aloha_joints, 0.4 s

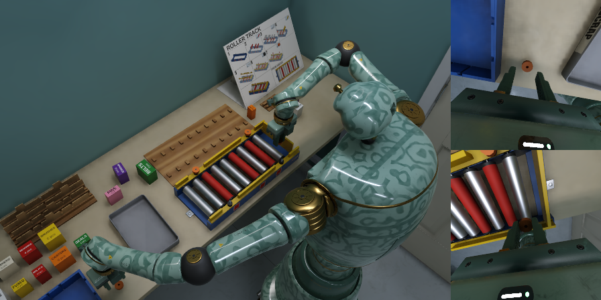R joints 106 22 -106 114 -114 90 -114, 387 -57 976, 0 -1 -100, -4 -100 1, 25. L joints 75 78 -84 51 123 -90 -2, 384 699 909, 0 0 -100, -1 -100 0, 42. Torso joints 338. Base. Camera -160 758 2134, 44 -43 -79, -68 -73 1
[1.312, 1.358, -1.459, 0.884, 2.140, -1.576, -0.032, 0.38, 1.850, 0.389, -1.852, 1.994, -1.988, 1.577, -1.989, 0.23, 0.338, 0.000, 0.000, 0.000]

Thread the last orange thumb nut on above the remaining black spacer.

[1.311, 1.356, -1.459, 0.878, 2.142, -1.577, -0.036, 0.38, 1.844, 0.349, -1.844, 1.974, -1.982, 1.570, -2.004, 0.00, 0.338, 0.000, 0.000, 0.000]
